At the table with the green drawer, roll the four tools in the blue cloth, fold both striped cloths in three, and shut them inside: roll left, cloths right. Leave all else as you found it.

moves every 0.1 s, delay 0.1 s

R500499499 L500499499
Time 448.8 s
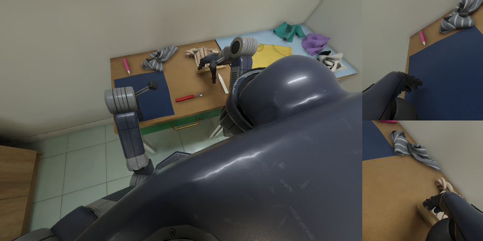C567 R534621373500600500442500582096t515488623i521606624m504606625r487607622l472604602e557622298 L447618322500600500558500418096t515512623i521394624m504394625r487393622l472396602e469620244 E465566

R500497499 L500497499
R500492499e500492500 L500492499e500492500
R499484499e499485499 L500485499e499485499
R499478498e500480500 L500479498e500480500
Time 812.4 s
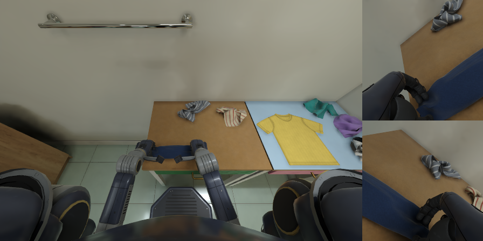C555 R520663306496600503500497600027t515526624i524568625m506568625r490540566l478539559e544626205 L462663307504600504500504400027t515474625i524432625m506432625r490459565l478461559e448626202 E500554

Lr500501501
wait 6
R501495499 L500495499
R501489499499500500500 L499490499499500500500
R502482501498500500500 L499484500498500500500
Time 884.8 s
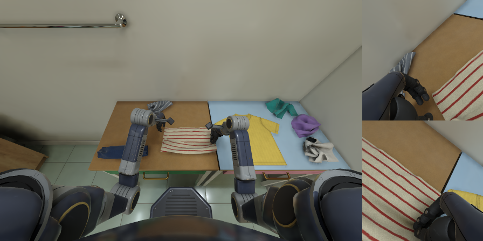C554 R546659327490594466494534594000t515540625i523547625m507549627r490543556l478542551e558633250 L472647342502600491486492401021t515471624i524436625m507435625r490460566l479461560e447633257 E500554

R500504503498499499500
R499502501
hold
hold
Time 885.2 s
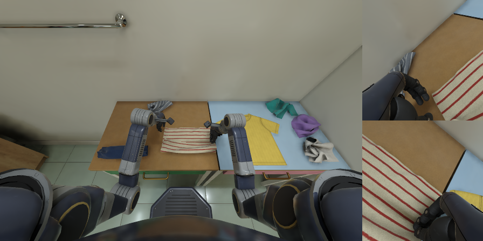C554 R546661329493592462494537593000t515540625i523547625m507549627r490543556l478542551e560633253 L472647342502600491486492401021t515471624i524436625m507435625r490460566l479461560e447633257 E500554

R500500501500500499500
R500500503499500499500
R500501505
R500501506499500500500
R500500506499500499500
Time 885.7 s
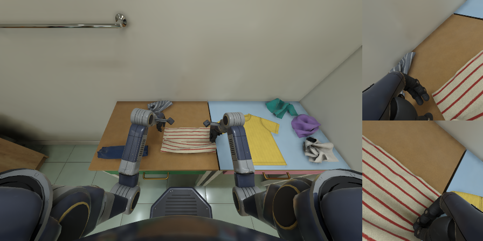C554 R546662330494592461494538592000t515540625i523547625m507549627r490543556l478542551e561632255 L472647342502600491486492401021t515471624i524436625m507435625r490460566l479461560e447633257 E500554

R500500505499500499500
R500500505499500499500
R499500503
R499500501
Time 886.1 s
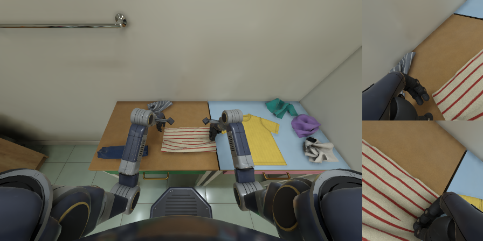C554 R546662333495591459494540591000t515540625i523547625m507549627r490543556l478542551e563631258 L472647342502600491486492401021t515471624i524436625m507435625r490460566l479461560e447633257 E500554

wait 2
Rt501511496r499500500
Rt501506497i500501500m499498497r499499502l500499501
Rt500496499i502510501m500508498r500498506l501498505
Rt500489500i502515502m500515499l501498508
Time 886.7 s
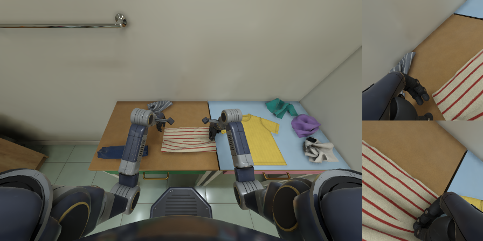C554 R546662334495591459494540591000t515540625i523547625m506549627r490543556l478542551e563631259 L472647342502600491486492401021t515471624i524436625m507435625r490460566l479461560e447633257 E500554

Rt499487500i501518501m500515499r500499507
Ri499510499m500510500r500499505l500499504
Rt500497500i499504499m500503500r500499503l500500502
Rr500500502l500500501
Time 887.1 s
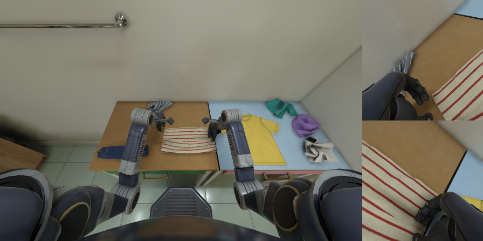C554 R546662334495591459494540591021t515529624i524565626m506565625r490540564l479539559e563631259 L472647342502600491486492401021t515471624i524436625m507435625r490460566l479461560e447633257 E500554

hold
hold
Rm500500501
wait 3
Rm500501500
hold
hold
R500496500502500500500 L501501500
R500491501504500500500 L502502501501499500500
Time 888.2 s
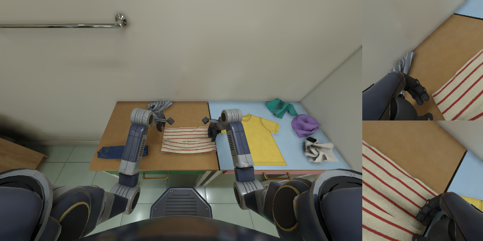C554 R546662334495591460494540591022t515528624i524565625m506565625r490540566l478539560e563631259 L472647342502600491486492401021t515471624i524436625m507435625r490460566l479461560e447633257 E500554

R499487503506500499500 L504502502502499500500
R499485504508500499500 L505503502502499500500
R498485506509501499500 L505504503502499500500
R499487508510501499500 L505505503502498500500
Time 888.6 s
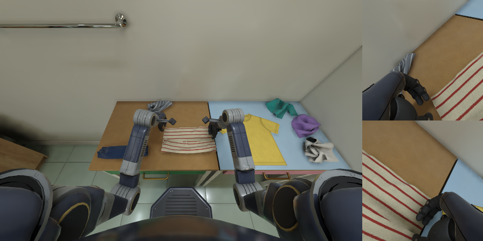C554 R545656336496595470495530595022t515528624i524565625m506566625r490540566l478539560e562632258 L474648344502600494487494401021t515471624i524436625m507435625r490460566l479461560e448633256 E500554

R498491510511501499500 L505504503503498500500
R498494512512502499500 L505504503503499500500
R498495514512502499500 L505504503502499500500
R499496514512502499500 L505504503502499501500
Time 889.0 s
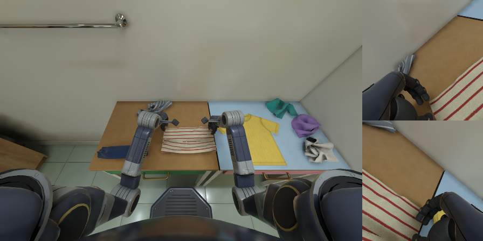C554 R545653342497599486498514599022t515528624i524565625m506566625r490540566l478539560e561632255 L476650346502600497490497401021t515471624i524436625m507435625r490460566l479461560e448633255 E500554

R499497511510502499500 L504503503502499501500
R499497507507501499500 L503502501502499500500
L501500500
R500499500502500500500
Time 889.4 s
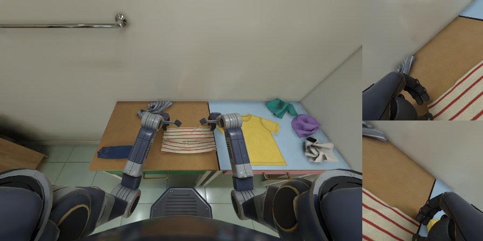C554 R545652347498600499500501600022t515528624i524565625m506566625r490540566l478539560e559633252 L478652347502600500491500400021t515471624i524436625m507435625r490460566l479461560e448633255 E500554

hold
hold
R500503501m500499500 L500503499500499500500i500499500
R500506502500499499500t500505499i499498500m500497499r500500499l501500499 L500507500t500496499i500501500m500503499l500500499
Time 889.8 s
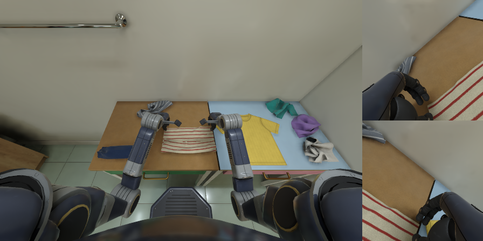C554 R545652348498600500500500600022t515528624i524565625m506566626r490540566l478539560e559633251 L478652347502600500491500400021t515471624i524436625m507435625r490460566l479461560e448633255 E500554

R501509503500497499500t500502500i500498500m500498500r500500499l501500500 L500510500500499501500t500499500m500501500
R501512505500497499500t500504499m500498499 L500512501500498501500t500497500m500502500
R501512504500498499500t500498500m500501500r500500501 L500513500501498501500t500494499i499503499m500503499r500500497l500499498
R501512503500498499500t500499500m500500501 L500511500t500501500i500499500m499500500r500500501l500500501
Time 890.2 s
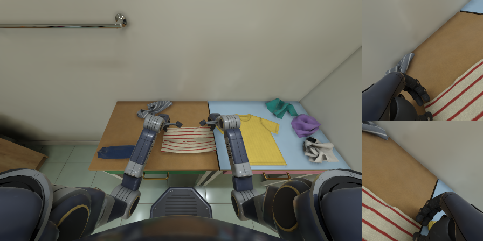C554 R545657350500600500497500600017t515532624i524563625m506563625r490540566l479539559e559633252 L478657348501600500494500400017t515469624i524436625m507437625r490460566l479461559e448633254 E500554

R500511501t500499501m500500501 L500510499i500500501m500499500r500500501
R500509499 L500510499
R500509499 L500509499500499500500
R500509499 L500508499
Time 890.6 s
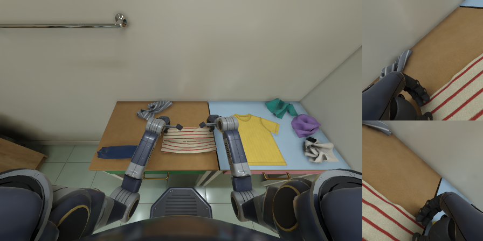C554 R545662350500600500495500600018t515530624i524563625m506563626r490540566l479539560e559633251 L478662348500600500495500400018t515470624i524437626m506437625r490460566l478461560e447633252 E500554

R500507499 L500507499
R500505499 L499505499
R500503499 L499503499
hold
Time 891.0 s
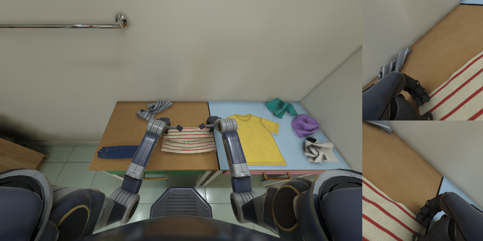C554 R545664350500600500495500600017t515530625i524563625m506563625r490540566l479539560e558633250 L478664348500600501495501400018t515470624i524437626m507437625r490460566l478461560e447633252 E500554

Rm500501500 Li500499499
hold
Rt500505500i500496500m500496500 Lt500497500i500505500m500504500
Rm500495500 Lt500496500i500503500
Rt500506500i500495500m500495500 Li500504500m500504500
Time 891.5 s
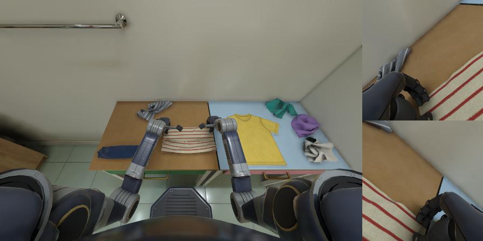C554 R545664351500600500495500600017t515531625i524563625m506562625r490540566l479539560e558633251 L478664348500600501495501400017t515470624i524438625m507438625r490460566l478461560e447633252 E500554

Rt500506500i500495500m500495500 Lt500497500i500505500m500505500
Rt500506500i500495500m500495500 Lt500497500i500504500
Rt500507499i500495500m500495500 Lt500497500i500505500m500505500
Rt500508499i500495500m500494500 Lt500496500i500505500m500505500
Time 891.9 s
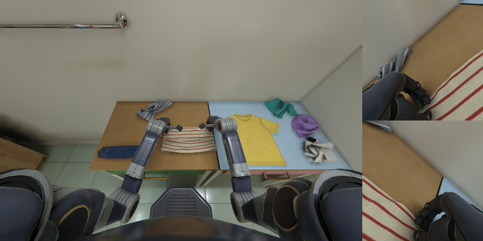C554 R545664351500600500495500600005t515536625i524556625m506556626r490540566l479539560e558633251 L478664349500600501495501400007t515466624i524443625m507444625r490460566l478461560e447633252 E500554

Rt500503499i500494500m500494499 Lm500505500
Ri499494499m500498499 Lt500496500i500505500m500505500
Rt500506498i499497499m499497498 Lt500495500i500506499m500506500
Rt501511497i498497498m499495498r500500498l500500499 Lt500494500
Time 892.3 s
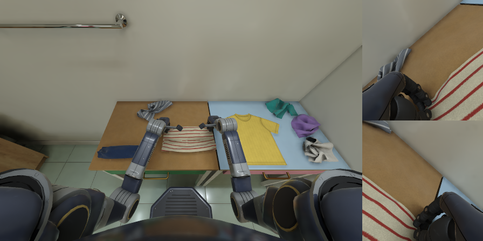C554 R545664351500600501495499600001t515536625i525551626m507553626r490540566l479539560e558633251 L478664349500600501495501400001t515464625i524448626m507448626r490460566l478461560e447633252 E500554

Rt501515496i498495498m499493497r500500497l500500497 Lt500493498i499504498m499504498l501500499
Rt501514496r500500497 Lt501487496i498506498m499506497r500500497l501500497
Rr500500497l501500497 Lt502486495m499507496
Rr500500497 Lt502487496m499507497r500500497l501500497
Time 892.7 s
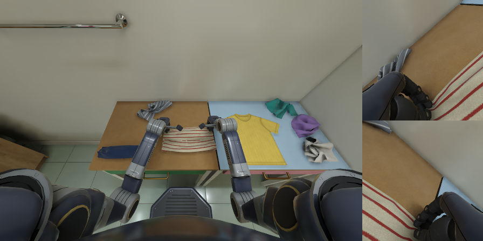C554 R545664351500600500495500600000t515538625i524552626m506553626r490540564l479539558e558633251 L478664349500600501495501400000t514464625i524451625m507450626r490460566l479461559e447633252 E500554

Rr500500497l501500498 Lr500500497l501499497
Rr500500497l500500498
Rl500500498 Lr500500497l500500498
Rr500501497l500500498 Lr500499497l500500498
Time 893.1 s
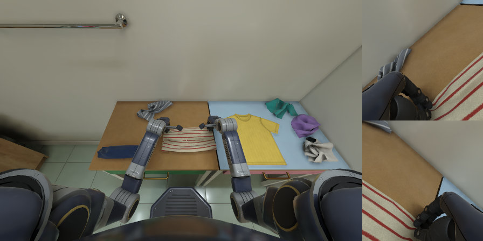C554 R545664351500600500495500600000t515539625i524552626m506550624r490540560l479540554e558633251 L478664349500600501495501400000t514464625i524453625m507450626r490460561l479460555e447633252 E500554

Rl500501498 Ll500500498
Lr500499497l500499498
Rr500501498l500501499
Rl500501499 Lr500499498l500499499
Rr499501499 Ll500499499
Rr499502499l500501499 Lr500499499
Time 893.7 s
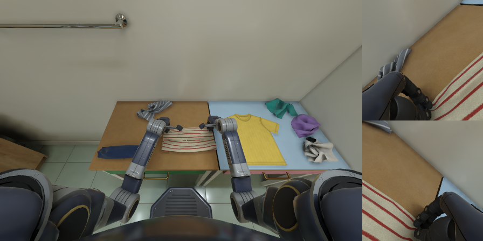C554 R545664351500600500495500600000t515539625i524552626m506550624r490542556l478541551e558633251 L478664349500600501495501400000t514464625i524453625m507450626r490458557l478459552e447633252 E500554

Lr499499499l500499499
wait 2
R500501498501500500500 L499501497500500500500r500499500
R500498497 L499498497501500500500
R499493496502500500500 L499493496502500500500
R499489495504500500500 L499488496504500500500
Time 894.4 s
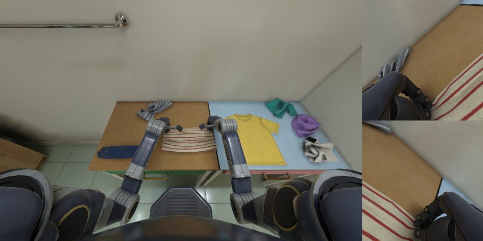C554 R545663350500600501495499600000t515539625i524552626m506550624r490543556l478542551e558633249 L478663348500600501495501400000t514464625i524453625m507450626r490457556l478458551e447633251 E500554

R499487495504500500500 L499486495504500500500
R499487494504500501500 L499487494504501500500
R499489492505500501500 L499490493505501500500
R500491490506500500500 L499491491506500500500
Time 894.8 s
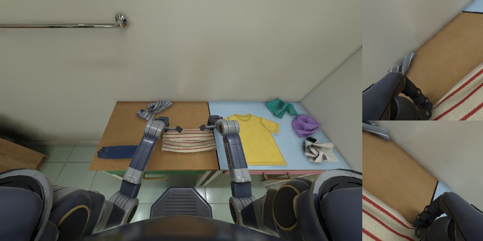C554 R545658348499600507495493600000t514541625i524552626m506548624r490543556l478542551e556634246 L477658346500600507495507400000t515463625i523455624m507450627r490457556l478458551e447634248 E500554

R500491489506500500500 L500492489506500500500
R500491488506500500500 L500492488506500499500
R500492488506500500500 L499492488506500499500
R500493489506500500500 L499492488506500500500
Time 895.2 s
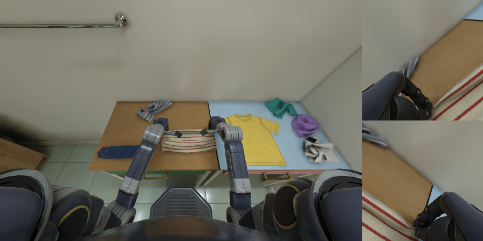C554 R545654344499599516495484599000t514541625i524552626m506548624r490543556l478542551e551633237 L477654342501599516495516401000t515463625i523455624m507450627r490457556l478458551e446634240 E500554

R500494488506500501500 L500493488506500500500
R499495487506500501500e482495478 L500495488507500500500
R499498487507500500500 L499498487507500500500
R500500486507500500500 L499501486507500499500
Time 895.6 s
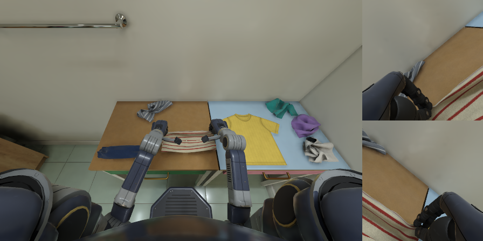C554 R545652340498597525495475597000t514541625i524552626m506548624r490543556l478542551e545632228 L477651338501597526495526404000t515462625i523455624m507450627r490457556l478458551e444632231 E500554

R500501485507499500500 L500501485507500499500
R500501485508499501500 L500502485507500500500
R499501486508500501500 L499502486508499500500
R500502486507501500500 L500502486508500499500
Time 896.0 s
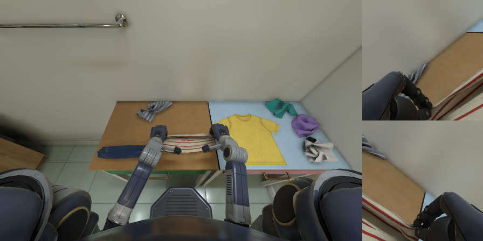C554 R545652334498593536495464593000t514541625i524553626m506548624r490543556l478542551e538627216 L477652332502593536495536407000t515462625i523455624m507450627r490457556l478458551e442629220 E500554

R500504486506500500500 L500503487507500499500
R500506487506500500500 L499505487506500500500
R500508488506500500500 L499507488505500500500
R500508488505500501500 L500508489505500500500
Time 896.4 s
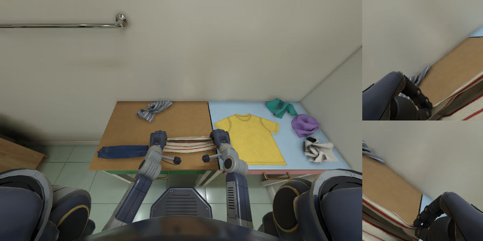C554 R545653329498589545495455589000t514541625i524553626m506548624r490543556l478542551e537621206 L477652328502589545496545411000t515462625i523455624m507450627r490457556l478458551e441624209 E500554

R500508489505500501500 L499508489505500500500
R501508490504500500500 L500508489505500500500
R501507491503500500500 L500507491504500500500
R500505493503500500500 L500505494502500499500
